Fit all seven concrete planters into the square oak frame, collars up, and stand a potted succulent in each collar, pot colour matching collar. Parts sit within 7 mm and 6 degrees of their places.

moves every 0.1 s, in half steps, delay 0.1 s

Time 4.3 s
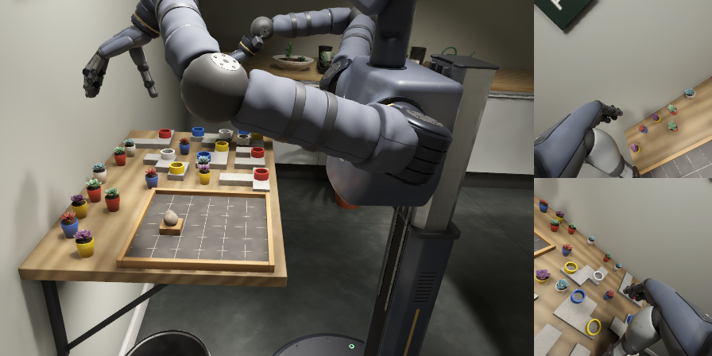C526 R472583577500600500400500494096t515488623i521606624m504606625r487607622l472604602e575524591 L428556460500600500600500506096t515512623i521394624m504394625r487393622l472396602e483535391

hold
B500500505
B500500519
R500500498 L500500498 B500500537
R497498494 L499500494 B500500552
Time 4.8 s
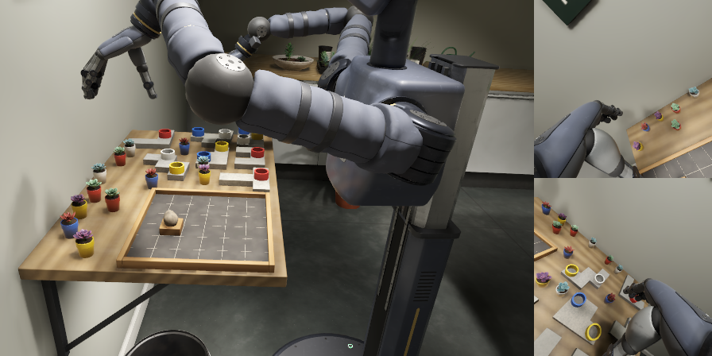C526 R467583572500600500401500488096t515488623i521606624m504606625r487607622l472604602e568524591 L429556453500600500599500512096t515512623i521394624m504394625r487393622l472396602e487535386

L499500492 B500500560
L499500494 B500500562
R500500500 B500500558
B500500548
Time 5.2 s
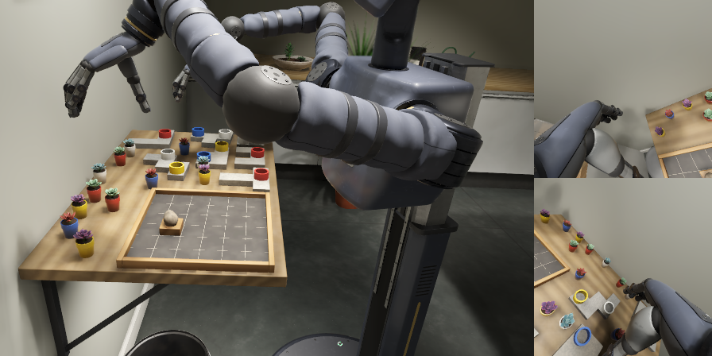C526 R448583549500600500404500470096t515488623i521606624m504606625r487607622l472604602e544524587 L433556425500600500595500530096t515512623i521394624m504394625r487393622l472396602e503535371

B500500533
R502500502 L500500504 B500500515
R502500504 L501500506
R503500506
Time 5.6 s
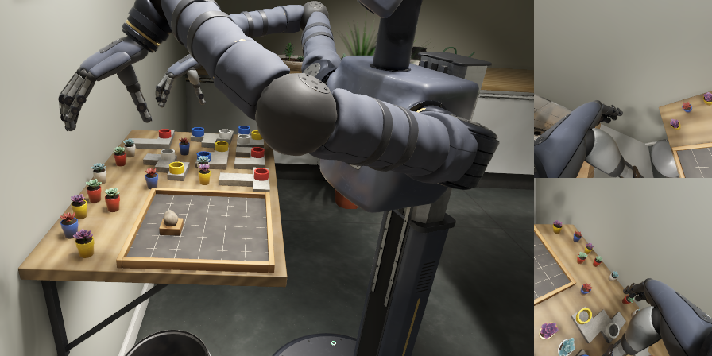C526 R443583541500600500407500464096t515488623i521606624m504606625r487607622l472604602e537524585 L436556416500600500593500536096t515512623i521394624m504394625r487393622l472396602e509536367

hold
hold
hold
hold
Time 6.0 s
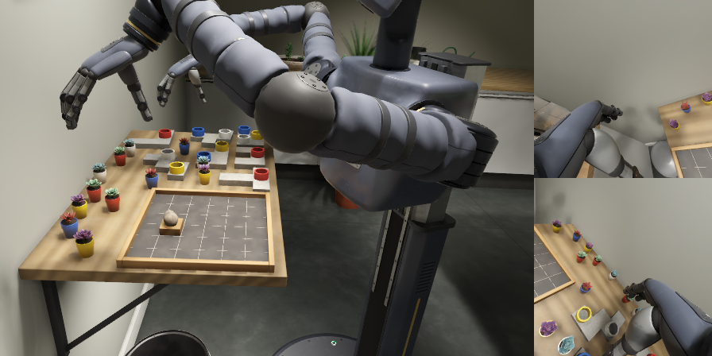C526 R443583542500600500406500465096t515488623i521606624m504606625r487607622l472604602e537524585 L436556417500600500594500535096t515512623i521394624m504394625r487393622l472396602e508535367

hold
hold
hold
Ri501500500m501500500r500484501l500495502
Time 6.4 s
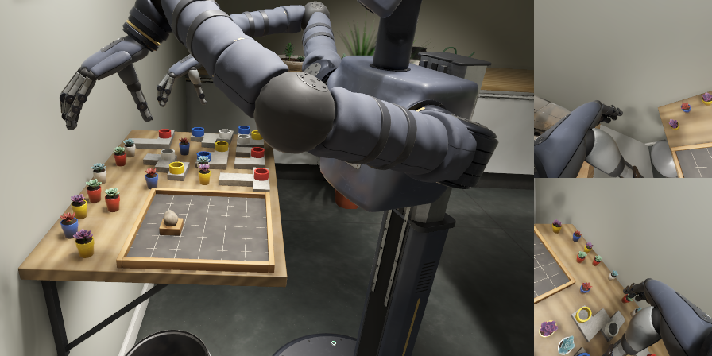C526 R443583542500600500406500465096t515488623i521606624m504606625r487607622l472604602e537524585 L436556417500600500594500535096t515512623i521394624m504394625r487393622l472396602e508535367

Ri502500500r500456492l502471507
Rm502500500r502438465l506442491
Ri502500500r503452448l507441463
Rr502478457l505467455
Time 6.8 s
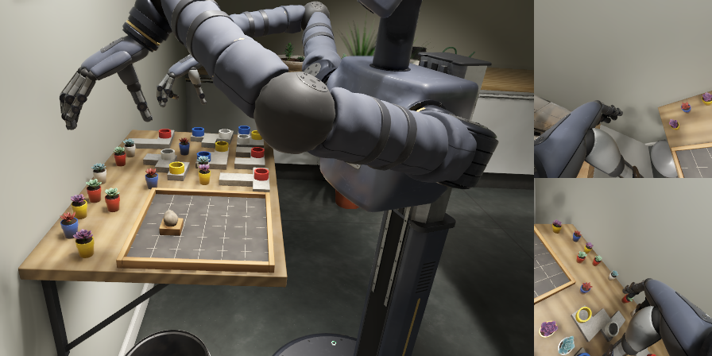C526 R443583542500600500406500465096t515488623i523605624m505606625r488550601l475558604e537524585 L436556417500600500594500535096t515512623i521394624m504394625r487393622l472396602e508535367

Rl501493466
Rr500500495l500500489
R500500502t500502501i500496501m500498500r500501496l500500495 L502500498
R508504517t500510501i500486501m500489500 L515500489
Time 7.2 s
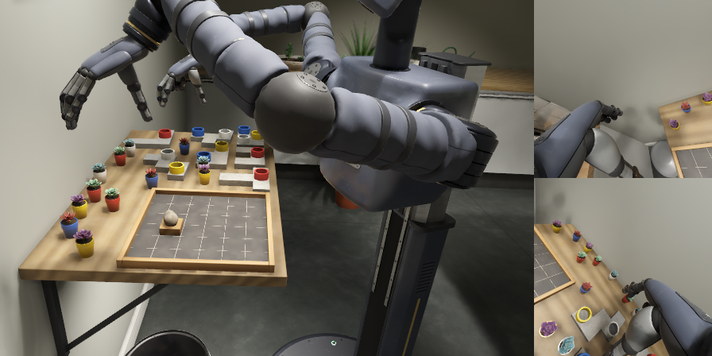C526 R443583542500600500406500465096t515488623i524604625m506606625r490540569l479538562e537524585 L436556417500600500594500535096t515512623i521394624m504394625r487393622l472396602e508535367

R515508537500502500500t500511501i500486501m500488500 L532500475500498500500
R524512562500508500500t500514501i500489500m500488500 L553498459500496500500
R531518582500512500500t500512500i500491500m500488500 L568498448500494500500
R536520593500516500500t500505500i500496500m500494500 L575500441500490500500e550496435
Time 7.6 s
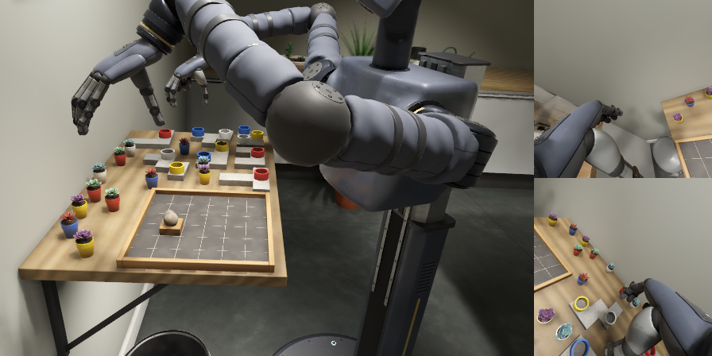C526 R448586555500600500405500470071t515504625i524588626m506591625r490540566l478539560e546525585 L446556409499600500592500538096t515512623i521394624m504394625r487393622l472396602e514537357

R537522597500516500500t500505500i500496500m500495500 L577500439500490498500e563478436
R537524601502516500500t500503500i500499500m500499500 L577498439500490498500e575468437
R537524601502518500500t500513500i499495500m500495500r500500498l501501498 L575500441500488498500e573478443
R537524599500518500500t499500500i500500499m500499500r500500499l501500500 L575500441500488500500e574486447
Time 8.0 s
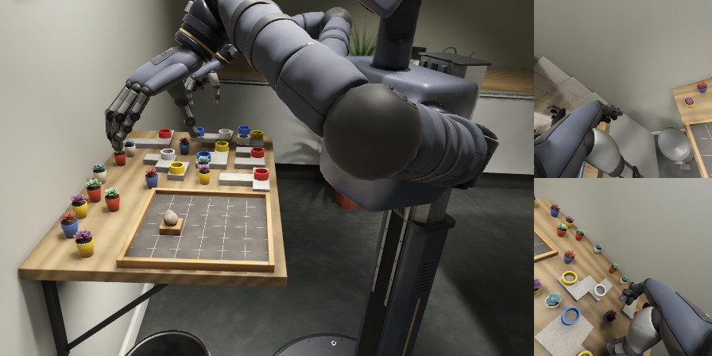C526 R456591577500600499402500482060t515510625i524584626m506586625r490540566l478539559e557528585 L464556396500600500589500546096t515512623i521394624m504394625r487393622l472396602e530532343

R537524599502516500500t500510499i500494499m500493499r500500499l501500499 L575498439500488500500e580486451
R537528599502516500500t500496500i500502500m501500500r500500501l500500501 L577498439500490498500e580494455
R535534595502516500500m500501500 L577500441500490498500e575508459
R532550588500518500500 L575500441500488498500e575516461
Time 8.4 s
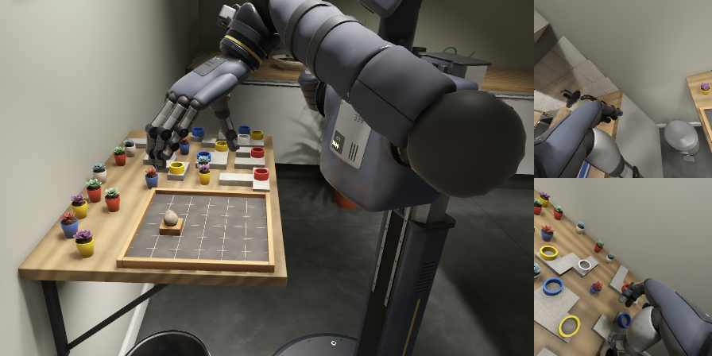C526 R463597599500600500400500495056t515512625i523583625m506583625r490540566l479539559e563533585 L481556383499600500585501553096t515512623i521394624m504394625r487393622l472396602e548532333

R527568576500518500500m500501500 L573500441500488498500e575518467
R519580555502512498500 L575500441500490498500e582522469
R513584535502508498500 L575498441500490498500
R508572519502504500500 L575500439500488500500
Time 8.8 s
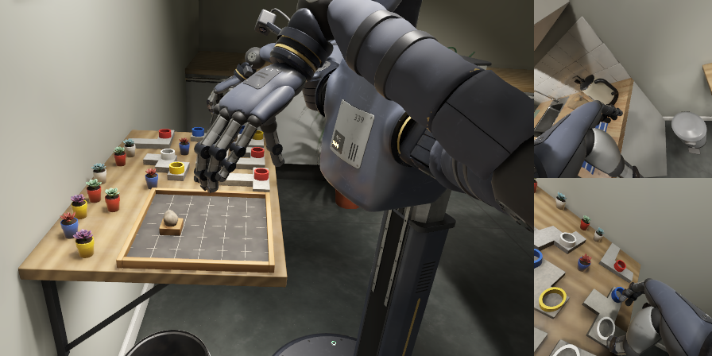C526 R468612611500600499400500504060t515510625i523584625m506584625r490540566l478539559e563538587 L496556371500600500581500559096t515512623i521394624m504394625r487393622l472396602e561535328

R503554508 L575500439500488500500
R500530502 L575500439500490498500
L575500441500490498500
R500500498 L577500439500488500500
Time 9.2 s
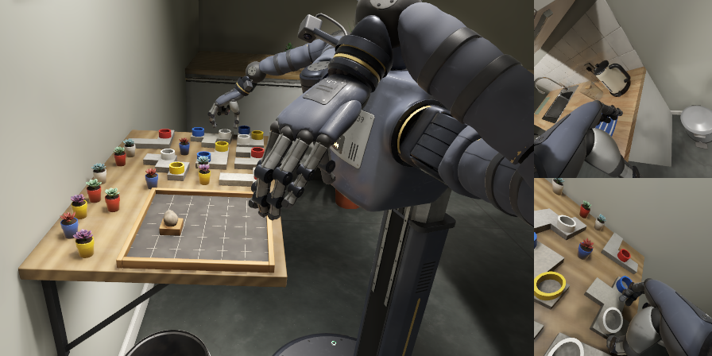C526 R468622613500600500400500505060t515510625i523584625m506584625r490540566l478539559e561543588 L514556357500600500575500567096t515512623i521394624m504394625r487393622l472396602e586545324

L575500439500488500500
L573500441500490498500
L569500446498492498500
L558498455
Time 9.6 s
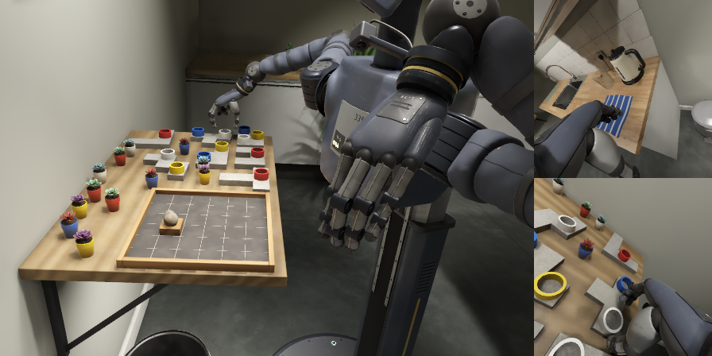C526 R468622613500600500400500505060t515510625i523584625m506584625r490540566l478539559e561543588 L531556344500600500569500572096t515512623i521394624m504394625r487393622l472396602e604554327

L541500468
L522500482
hold
L500500500500498500500
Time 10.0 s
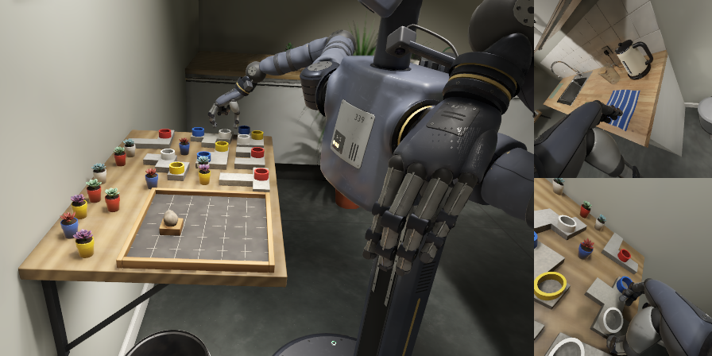C526 R468622613500600500400500505060t515510625i523584625m506584625r490540566l478539559e561543588 L537556339500600500569500573096t515512623i521394624m504394625r487393622l472396602e610558329

L498500500
R500502500t500502500i500498500m500498500
R500514500t500504500i500495500m500495500
R500530500t500505500
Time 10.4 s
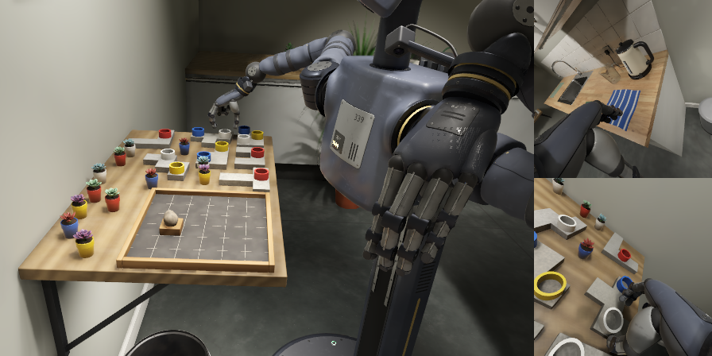C526 R468623613500600500400500505056t515511625i523582625m506583625r490540566l478539559e560544589 L537556339500600500568500573096t515512623i521394624m504394625r487393622l472396602e610558329

R500534500i500495500m500495500
R500528500t500504500i500495500m500495500
R500516500t500504500i500495500m500495500
Rt500504500i500495500m500495500
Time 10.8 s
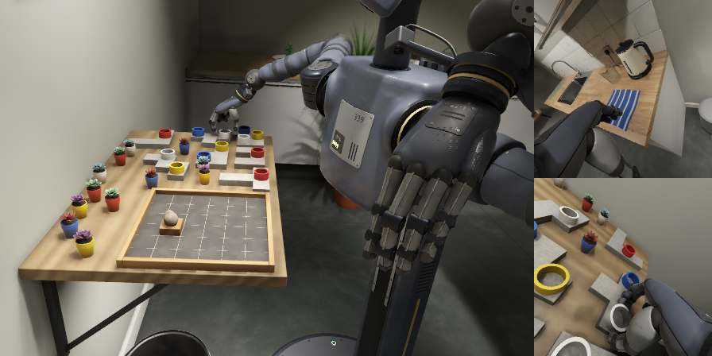C526 R468629613500600500400500505045t515516625i523576626m506576625r490540566l478539559e559546589 L537556340500600500568500573096t515512623i521394624m504394625r487393622l472396602e610558329

Rt500504500i500495500m500495500
R500500500t500504500i500495500m500495500
Rt500499500i500499500m500495500
Rt501513498i500494499m500495499r500500499l500500499
Rt502529493i499487497m499489496r500500497l500500497
